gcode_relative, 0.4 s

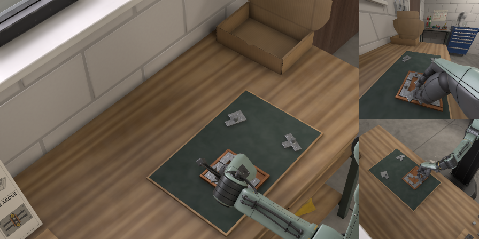R 543 -77 76, 53 -1 -85, -3 -100 0, 0, tips 20 43 149, 22 70 150, 8 55 76, -14 52 67. Base. Camera -140 700 1479, 49 -45 -74, -71 -70 -5

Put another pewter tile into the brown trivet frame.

G91 G1 X-7.4 Y-9.9 Z0.4 A-0.3 B0.0 C-23.8 S0.5
